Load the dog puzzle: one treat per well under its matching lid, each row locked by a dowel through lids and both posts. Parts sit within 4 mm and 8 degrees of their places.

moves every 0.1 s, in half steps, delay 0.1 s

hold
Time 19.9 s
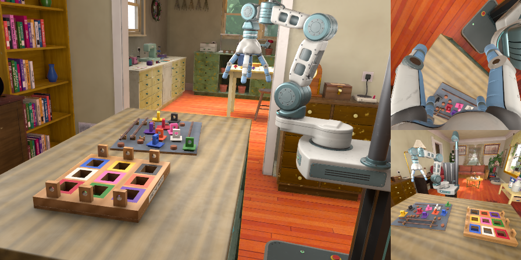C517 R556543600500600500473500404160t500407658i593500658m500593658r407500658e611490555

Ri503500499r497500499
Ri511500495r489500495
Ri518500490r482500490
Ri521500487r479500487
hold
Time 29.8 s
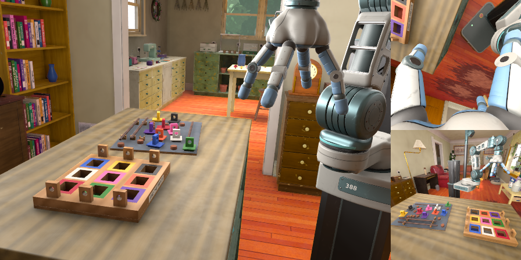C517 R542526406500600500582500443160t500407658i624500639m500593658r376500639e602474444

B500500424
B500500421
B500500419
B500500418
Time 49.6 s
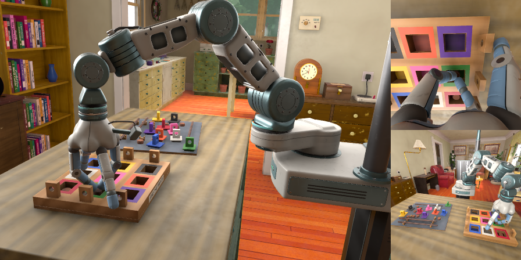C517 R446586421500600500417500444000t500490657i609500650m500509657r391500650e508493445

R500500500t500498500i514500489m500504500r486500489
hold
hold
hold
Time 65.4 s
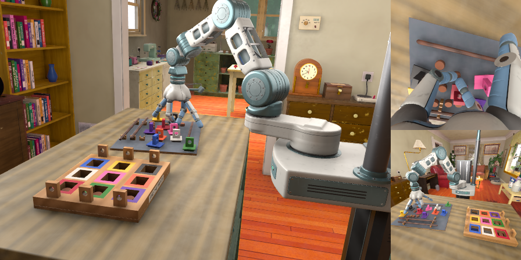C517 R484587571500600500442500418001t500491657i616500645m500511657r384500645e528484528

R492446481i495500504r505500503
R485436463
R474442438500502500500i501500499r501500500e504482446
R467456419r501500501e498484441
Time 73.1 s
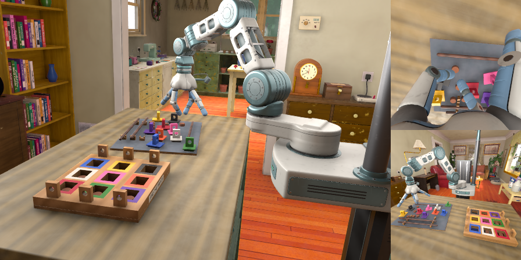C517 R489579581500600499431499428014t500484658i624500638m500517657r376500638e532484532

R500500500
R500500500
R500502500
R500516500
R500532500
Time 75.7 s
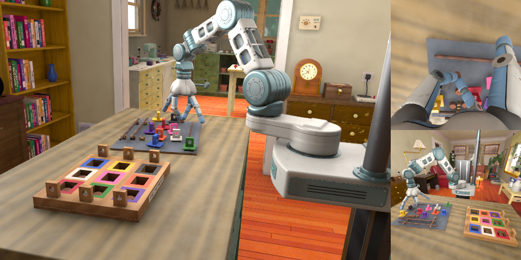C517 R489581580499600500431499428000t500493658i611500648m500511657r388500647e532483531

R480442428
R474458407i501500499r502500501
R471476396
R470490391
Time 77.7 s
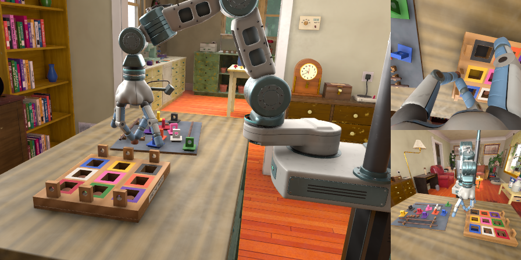C517 R457571468500600501430500429000t500493657i610500649m500511657r391500649e524477471

R470502391
R470508394
R475522406
R478534424
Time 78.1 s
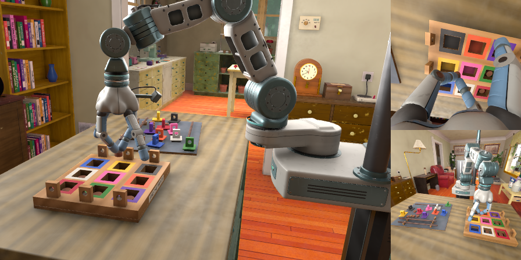C517 R452572448500600501430500429000t500493657i610500649m500511657r391500649e519481463

R487538452
R493534480
R498520496
hold
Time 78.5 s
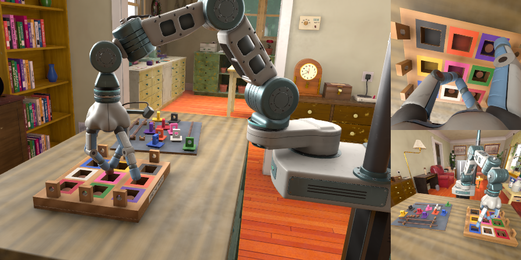C517 R449580439500600500430500429000t500493657i610500649m500511657r391500649e513485456

R500500500500500500500
hold
hold
R502514501
R503528502
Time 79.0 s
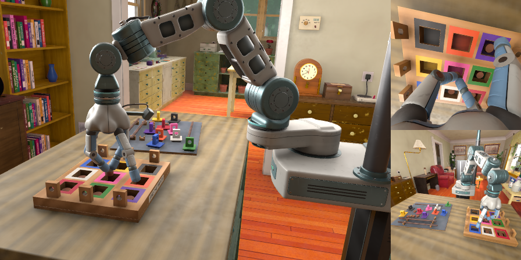C517 R449581439500600500430500429000t500493657i610500649m500511657r391500649e513486456

R502534501
R502530501t500503498
R500518500t500501498i503500498m500496498r496500498
Rt500498499i509500494m500499499r490500493
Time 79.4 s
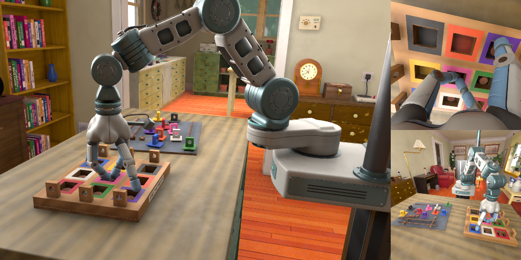C517 R450587439500600500430500429000t500492657i610500649m500511657r390500649e511487456

Rt500495500i511500492m500501500r486500490
Rt500495501i510500492
Ri508500493m500502501r493500494
Ri505500496
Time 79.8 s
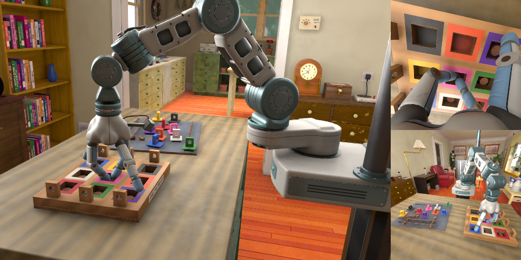C517 R450587439500600500430500429005t500487657i621500640m500512657r377500639e511487456

hold
hold
R501482503t500496500m500504500
R502464508
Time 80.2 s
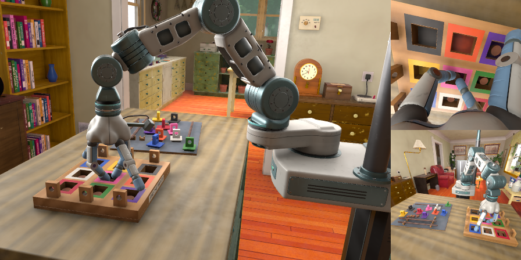C517 R450586439500600500430500429007t500486657i624500638m500513657r376500638e511487456

R505448531
R508444556e527476528
R514456585498502499500e529476541
R518474602
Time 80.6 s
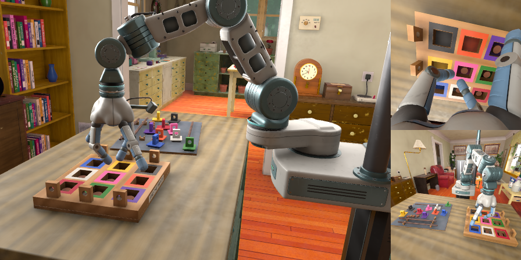C517 R451575450500600500430500429014t500483657i624500638m500516657r376500638e517482462

R518490614501504498500
R518496614
R519500612
R518500614500502500500
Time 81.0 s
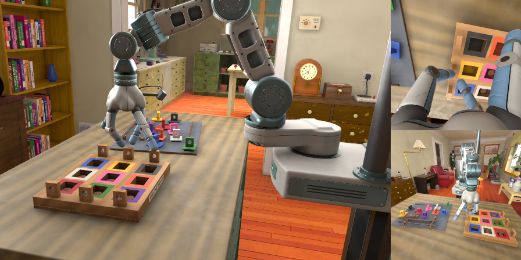C517 R455574474500600500429500430014t500483657i624500638m500516657r376500638e521479474

R517500615
R518500614500502500500
R519500612501502498500
R519500612501504498500
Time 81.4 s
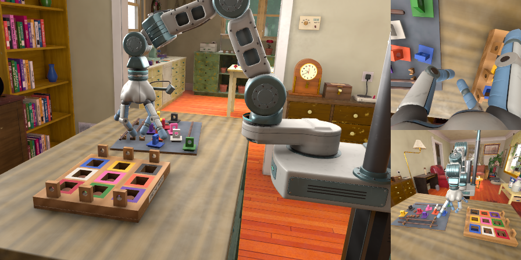C517 R459574498500600500428500431014t500483657i624500638m500516657r376500638e523478486

R519500612
R518500614502502501500
R518500614502502501500
R518500614
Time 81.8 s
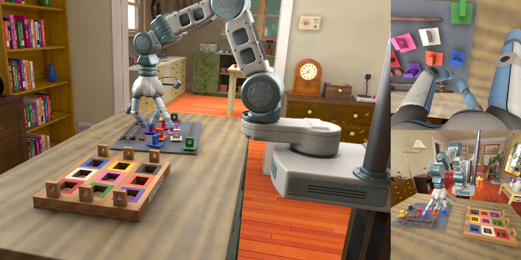C517 R463574523500600500427500432014t500483657i624500638m500516657r376500638e524478498

R518500614500502500500
R518500614
R519500612500502500500
R519500612502504501500
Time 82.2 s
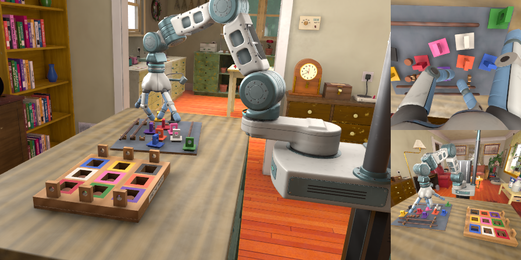C517 R468574547500600499426500433014t500483657i624500638m500516657r376500638e523481511

R519500612
R518502611
R515508603500502500500
R515516588
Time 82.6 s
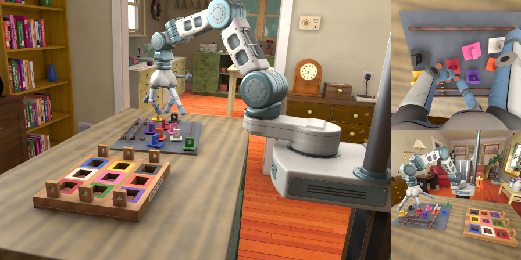C517 R471575570500600499425500434014t500483657i624500638m500516657r376500638e523486526

R510524557
R504528528
R499518509
hold
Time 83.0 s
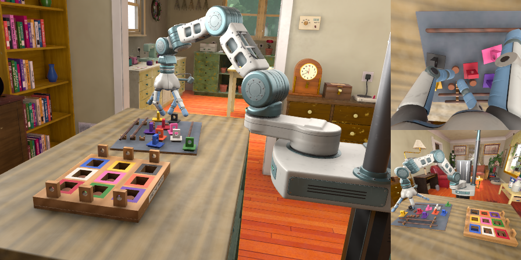C517 R473579578500600499424500434014t500483657i624500638m500516657r376500638e522490532

hold
hold
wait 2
R501516498500502500500
R501534498
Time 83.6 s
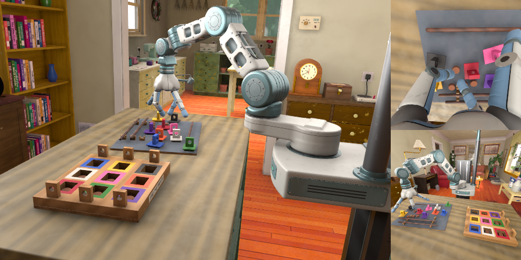C517 R473580578500600500424500435014t500483657i624500638m500516657r376500638e522490532

R501540498
R500534500
R500520500
R500508500
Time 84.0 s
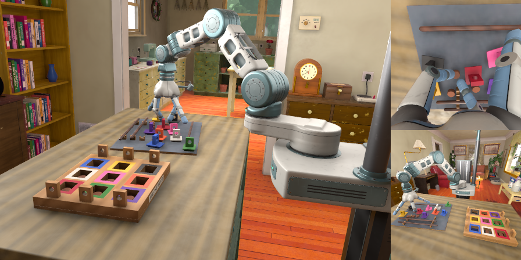C517 R473587578500600500424500435014t500483657i624500638m500516657r376500638e520492533

hold
Rt500505500m500495500
hold
Rt500505500m500495500
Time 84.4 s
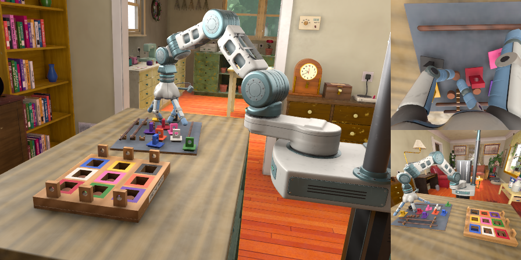C517 R473588578500600500424500435010t500486658i624500638m500514657r376500638e520492533

Rt500505500m500495500
Rt500505500m500495500
Rt500505500m500495500
Rt500502498i499500501m500496497
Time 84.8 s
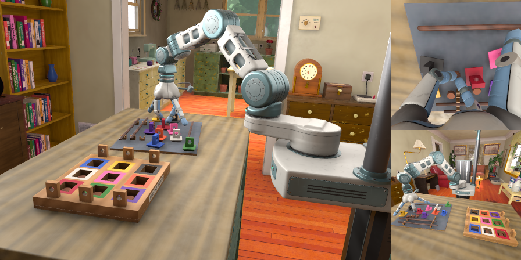C517 R473588578500600500424500435001t500490658i624500638m500511658r376500638e520492533

Rt500503497i496500503m500494496r503500503
Ri495500505r505500505
Ri494500505r506500505
Ri493500505r505500504
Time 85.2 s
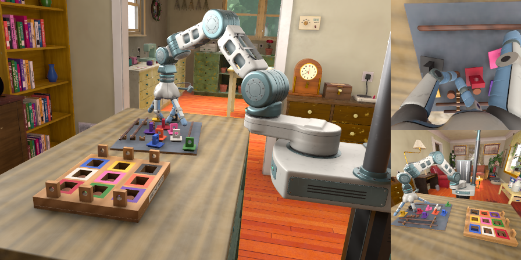C517 R473588578500600500424500435001t500490657i620500641m500510658r379500641e520492533

hold
Ri494500504r505500504
R500498500i495500504r506500504
R500484500
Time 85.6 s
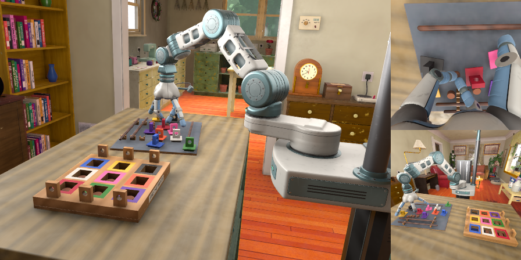C517 R473588578500600500424500435000t500491657i613500646m500510657r385500645e520492533

R499464497
R500444488i498500501r503500502
R500432472
R498440441500498500500e512464444
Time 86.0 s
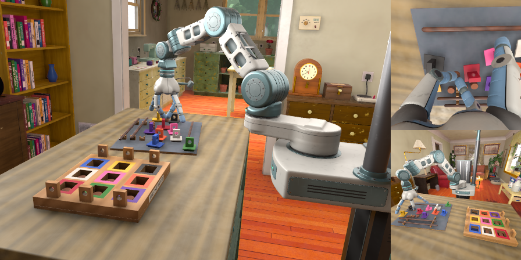C517 R473579577500600500424500435000t500491657i610500649m500510657r390500649e523488529

R497456412
R495476395501498498500
R498490391
R497498389498498499500
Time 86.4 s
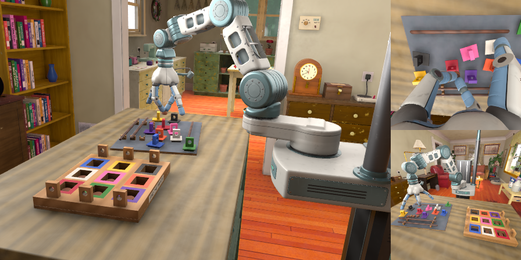C517 R472571558500600501425500434000t500491657i609500649m500510657r391500649e526480514

R496500386
R498500387498498499500
R497500389500498500500
R497500389500496500500
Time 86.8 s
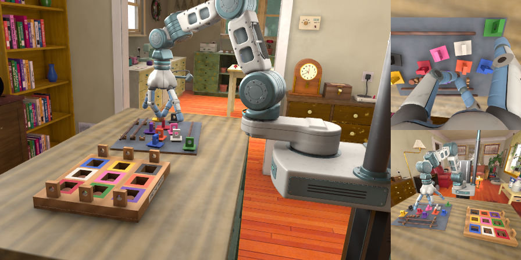C517 R471571534500600500425500433000t500491657i609500649m500510657r391500650e529476499

R497498389
R497498389498498499500
R497500389
R497500389498498499500
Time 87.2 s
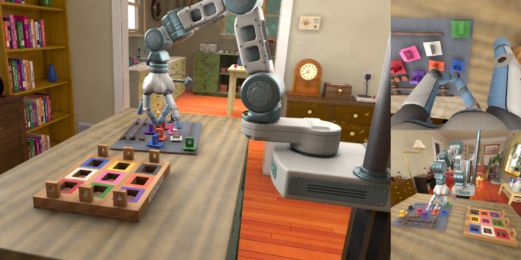C517 R471571513499600501426500432000t500491657i609500649m500510657r391500650e532474490

R497500389
R497500389498498499500
R497500389500496500500
R497500389
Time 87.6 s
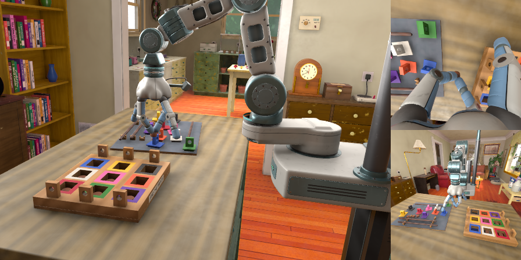C517 R470571486500600500427500431000t500491657i609500649m500510657r391500650e534473477

R497500389498498499500
R497500389498498499500
R497500389e495506446
R497502389500498500500
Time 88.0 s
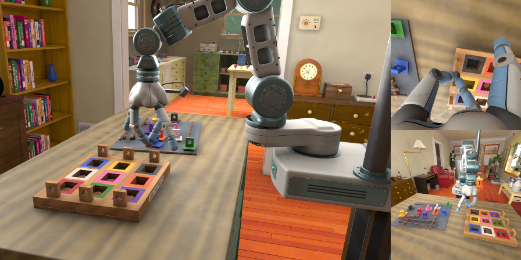C517 R469571462500600500429501430000t500491657i609500649m500510657r391500650e533474466

R498508391
R498522406497498501500
R497534424497498501500
R498538452
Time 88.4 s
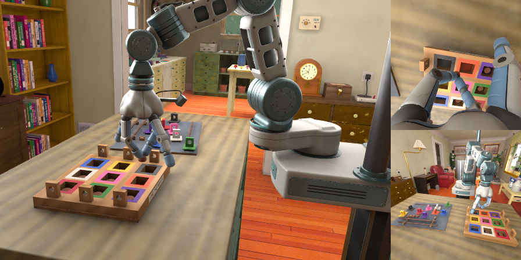C517 R469574440500600500429500429000t500491657i609500649m500510657r391500650e530476456

R499534478
R500520496
hold
hold
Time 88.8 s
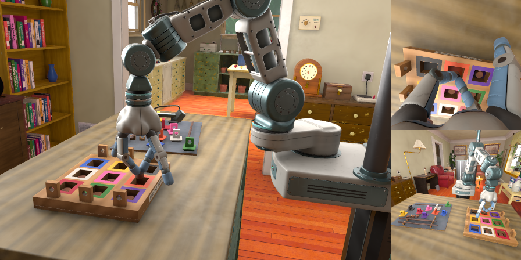C517 R468580436500600500430500429000t500491657i609500649m500510657r391500650e527478454

hold
R499514502
R499528502
R499534502502498501500
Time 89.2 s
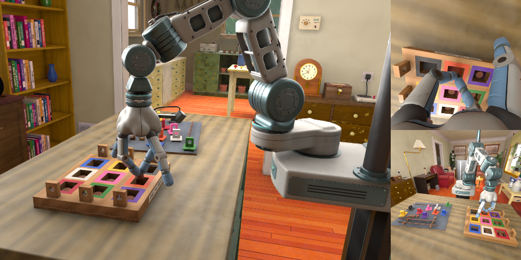C517 R469582436500600500430500429000t500491657i609500649m500510657r391500650e526478454

R502530501
R503518499500500500500t500501499i504500498m500497498r496500497
R500506500t500499500i510500493m500500499r490500493
Rt500497500i513500490m500503500r487500490
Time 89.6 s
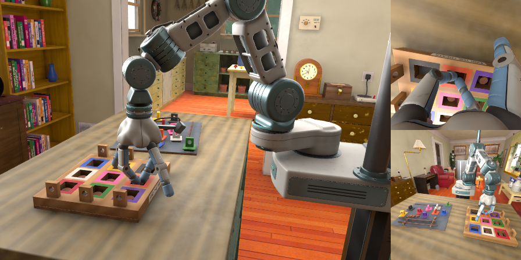C517 R469587436500600500430500429000t500490657i612500648m500509657r389500648e524479453

Rr489500491
Ri507500494
hold
hold
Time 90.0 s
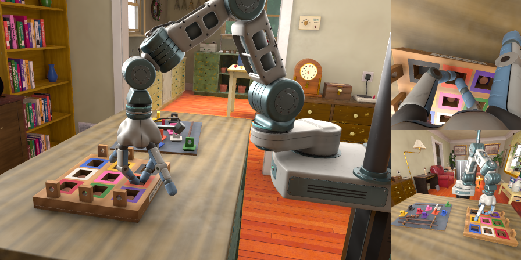C517 R468587436500600500430500429005t500488657i623500639m500512657r377500639e524479453

R500484500t500496500m500504500r499500499
R500464507
R499448529500502500500
R496444554500506500500
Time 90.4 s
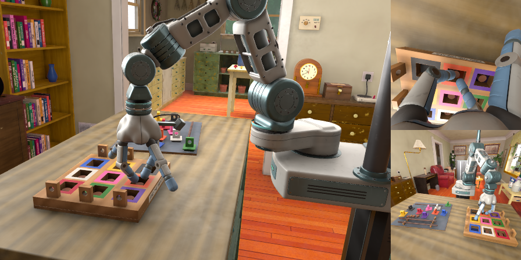C517 R468582437500600500430500429012t500484657i624500638m500515657r376500638e527477456

R493456582500510500500
R491474600500510500500
R493490610500510500500
R491496611500512500500
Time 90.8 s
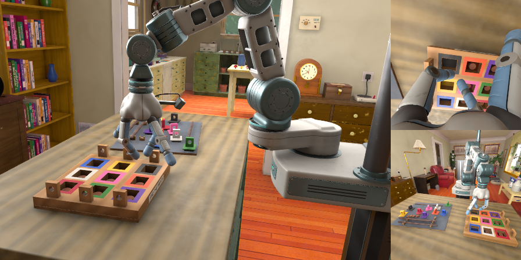C517 R467574455500600500425500433013t500484657i624500638m500516657r376500638e530475466

R491500611501512498500
R491500611501512498500
R491500611500512500500
R493500613500510500500
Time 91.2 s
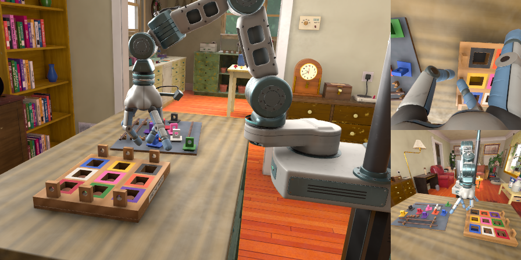C517 R465574479500600500420500440013t500484657i624500638m500516657r376500638e529475476

R491500611500510500500
R491500611502512501500
R493500610502512501500e482510545
R491500611500512500500
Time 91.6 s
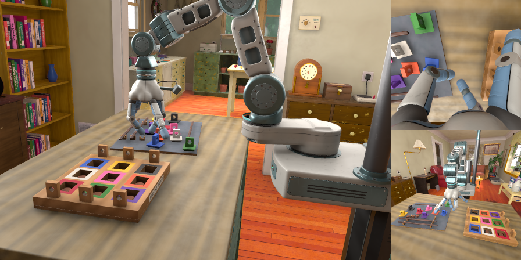C517 R464574503500600500415500447013t500484657i624500638m500516657r376500638e525477487

R491500611500512500500
R491500611502512501500
R491500611502512501500
R493500610502512501500
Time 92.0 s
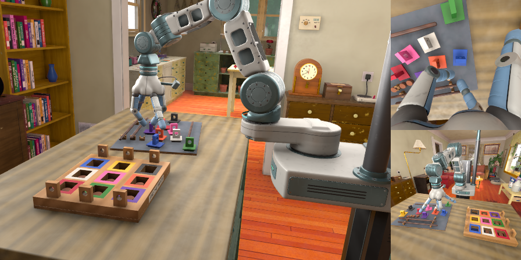C517 R462574526500600500411500455013t500484657i624500638m500516657r376500638e521480500

R491500611500512500500
R491500611500512500500
R491500611502510501500
R493502610502510501500
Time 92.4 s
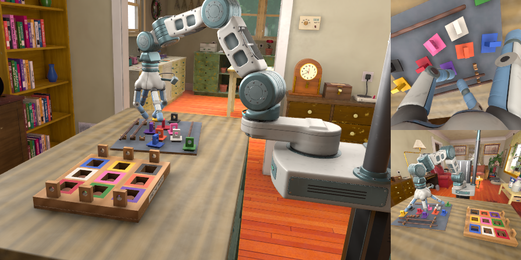C517 R460574550501600499407500462013t500484657i624500638m500516657r376500638e517487515

R491508600502510501500
R494518585502510501500
R495524555
R498526527
